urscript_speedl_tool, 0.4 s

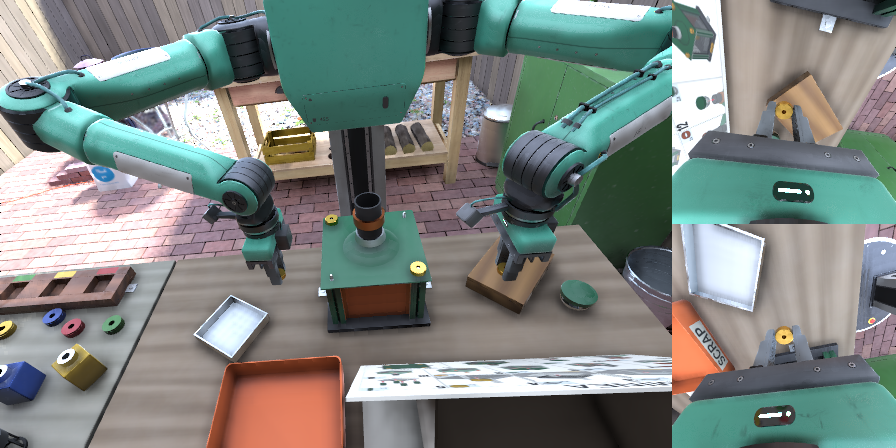R -176 489 431, 0 100 0, 6 0 100, 25. L 241 468 384, 0 100 2, 1 -2 100, 24. Base. Camera 1392, -8 65 75, 99 12 0

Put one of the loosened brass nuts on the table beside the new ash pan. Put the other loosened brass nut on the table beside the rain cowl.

speedl(in_tool([0.063, 0.031, 0.130, 0.00, 0.00, 0.52]), a=5) # right
rq_move(255) # right
speedl(in_tool([-0.141, -0.107, 0.117, 0.01, 0.00, 0.72]), a=5) # left
rq_move(255) # left
set_base([0.000, 0.000, 0.000])
